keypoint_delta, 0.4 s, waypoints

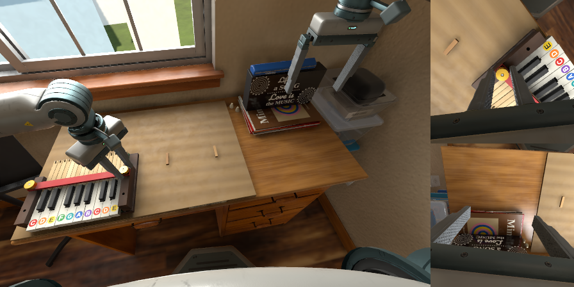R 269 294 421, 0 100 0, -100 0 -8, 128. L -280 483 270, 0 100 1, -40 1 -92, 32. Base. Camera 575, 0 79 61, 100 0 0

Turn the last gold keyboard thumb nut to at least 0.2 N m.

R500500500500499500500499500 L501499502551501504445501491 B500500500
